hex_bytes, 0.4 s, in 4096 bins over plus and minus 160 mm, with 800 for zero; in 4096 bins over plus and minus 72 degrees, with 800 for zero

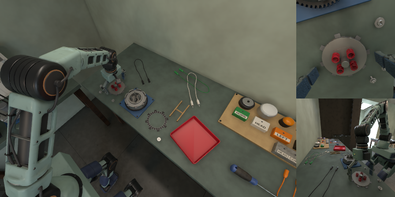R -273 671 533, -17 98 13, -65 -1 -76, 138. Base. Camera 689, -7 84 53, 100 9 0

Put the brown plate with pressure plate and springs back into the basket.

8217FF895800800800000800800800
